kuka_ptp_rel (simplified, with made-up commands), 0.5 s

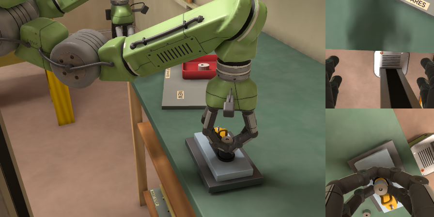R joints 32 -9 67 56 117 151 -66, 445 -429 84, 0 0 -100, -87 49 0, 0, tips 19 -8 141, 18 2 139, -18 18 146, -18 -15 146. L joints -9 -53 87 82 114 155 -148, 356 154 96, 0 0 -100, 0 -100 0, 126, tips 18 74 147, 18 -74 147, -18 -74 147, -18 74 147. Torso joints 842. Base. Camera 168 -927 491, 24 83 -50, 95 -30 -3

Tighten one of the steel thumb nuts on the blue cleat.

R: PTP_REL {A1 -0.03, A2 -0.04, A3 -1.68, A4 2.65, A5 -1.94, A6 2.48, A7 9.83}
R: GRIP(15.2)
R: SET_thumb({thumb_x 0.0, thumb_y -17.1, thumb_z 9.2})
R: SET_index({index_x 0.0, index_y 23.4, index_z 13.0})
R: SET_middle({middle_x 0.0, middle_y 23.9, middle_z 15.3})
R: SET_ring({ring_x 0.0, ring_y -23.8, ring_z 15.4})
L: PTP_REL {A1 0.04, A2 0.10, A3 0.00, A4 -0.13, A5 0.02, A6 -0.01, A7 -0.03}
